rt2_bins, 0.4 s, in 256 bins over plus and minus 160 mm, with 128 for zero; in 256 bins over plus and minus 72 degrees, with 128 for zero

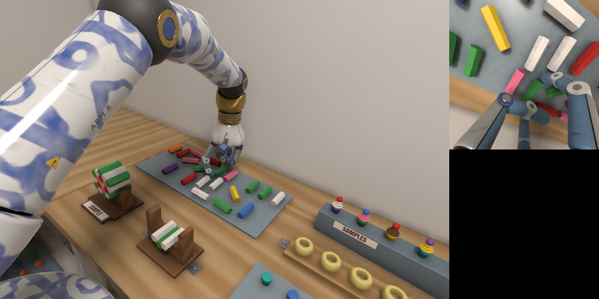R 643 28 847, -1 -1 -100, 17 99 -1, 58, tips 0 28 102, 36 20 147, -36 20 147. Base. Camera 81 -240 1252, 79 39 -48, 47 -88 7

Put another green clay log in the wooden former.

0 128 128 126 128 128 128 153 128 128 127 126 127 128 130 126 128 128 128 128
